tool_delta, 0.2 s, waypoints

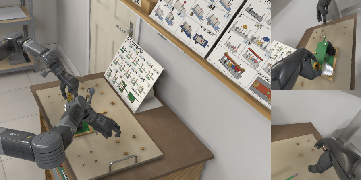R -29 1005 1128, 12 91 40, 95 0 -30, 69, tips 15 5 124, 24 89 125, 6 89 125, -10 41 66, -21 39 60. L -235 1005 1350, -1 100 0, -96 -1 28, 17, tips 16 -25 125, 16 -69 125, 7 -44 65, -10 -40 58, -22 -41 53. Base. Camera 1157, 5 56 82, 100 -9 0

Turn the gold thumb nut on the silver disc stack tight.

R500500500500500500501t500500500m500500500r500500500l500500499 L500499500500499451503t499502500i499498501m500500505r500501504l501501505 B500500500
